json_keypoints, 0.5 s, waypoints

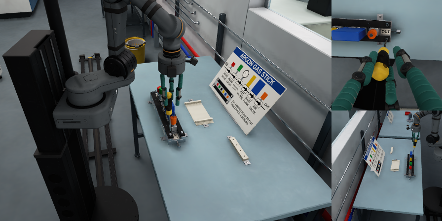R 398 6 226, 1 0 -100, 87 -50 1, 38. Base. Camera 384 -911 846, -1 81 -59, 100 1 0
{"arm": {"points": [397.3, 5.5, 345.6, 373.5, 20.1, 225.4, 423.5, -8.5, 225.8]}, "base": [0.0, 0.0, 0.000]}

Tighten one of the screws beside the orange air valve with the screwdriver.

{"arm": {"points": [394.6, 8.6, 345.4, 376.0, -5.4, 225.3, 414.4, 24.2, 225.6]}, "base": [-0.1, 0.1, 0.000]}
